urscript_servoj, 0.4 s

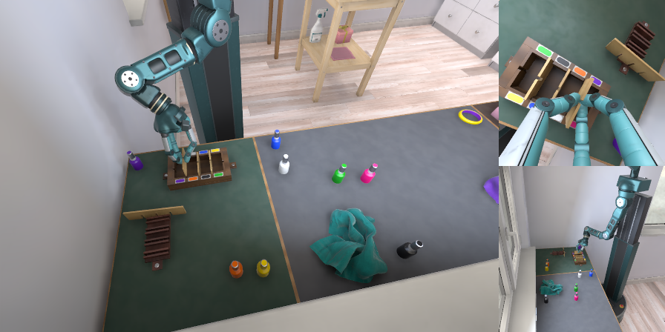R joints 87 8 76 40 -110 24, 218 -319 74, 40 -18 -90, -43 -90 -1, 0, tips 0 -11 153, 6 3 151, -5 3 151. Torso joints 819. Base. Camera 689 -418 622, -47 36 -80, 61 79 -1
servoj([1.5268, 0.1458, 1.3251, 0.7015, -1.9242, 0.4230])
rq_move(255)
set_thumb([0.000, -0.011, 0.153])
set_index([0.006, 0.003, 0.151])
set_middle([-0.005, 0.003, 0.151])
set_torso([0.819])
set_base([0.000, 0.000, 0.0000])

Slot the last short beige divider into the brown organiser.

servoj([1.5334, 0.1723, 1.1951, 0.6824, -1.8497, 0.3489])
rq_move(200)
set_thumb([0.000, 0.017, 0.135])
set_index([-0.024, -0.014, 0.124])
set_middle([0.024, -0.014, 0.124])
set_base([0.000, 0.000, 0.0001])
